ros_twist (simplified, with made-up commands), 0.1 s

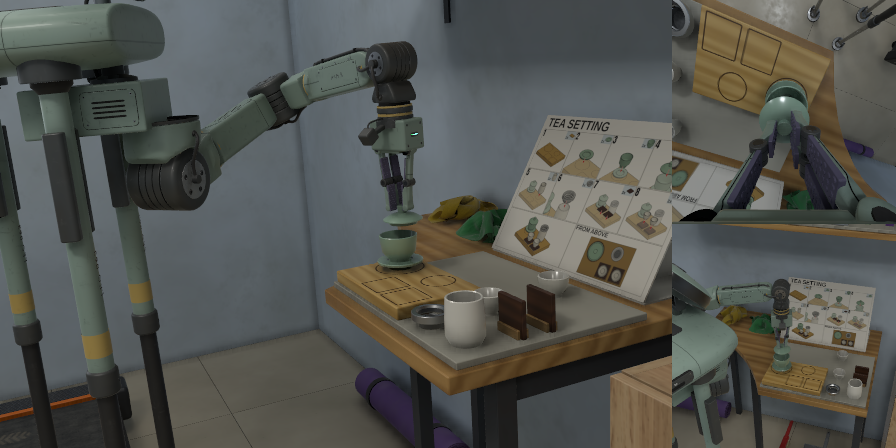R 635 25 159, 1 0 -100, -67 74 0, 16. Base. Camera 533 -1288 426, -2 97 -22, 100 0 -9

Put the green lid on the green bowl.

twist: {linear: {x: -0.021, y: -0.006, z: -0.037}, angular: {x: 0.00, y: 0.00, z: 0.00}}
gripper: {position: 0.011}
cmd_vel: {linear: {x: 0.000, y: 0.000}, angular: {z: 0.00}}
